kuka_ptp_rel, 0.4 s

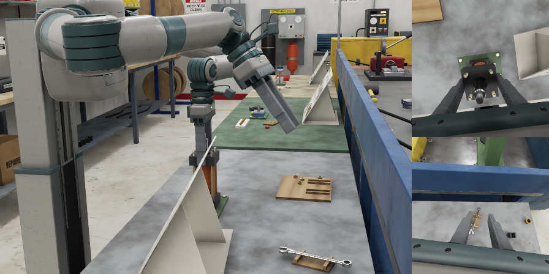R joints 85 60 -83 121 -124 83 73, 654 -342 332, 57 -10 -82, -18 -98 0, 38. L joints 75 12 -95 122 -108 91 109, 396 -28 162, 0 0 -100, -3 -100 0, 76. Torso joints 826. Base. Camera 676 -1420 561, -19 95 -23, 98 19 -3

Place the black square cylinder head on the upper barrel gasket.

R: PTP_REL {A1 -0.01, A2 -0.06, A3 -0.01, A4 -0.11, A5 0.01, A6 -0.02, A7 -0.04}
L: PTP_REL {A1 -0.34, A2 0.26, A3 -0.07, A4 -0.25, A5 -0.22, A6 -0.43, A7 -0.45}
L: GRIP(91.7)
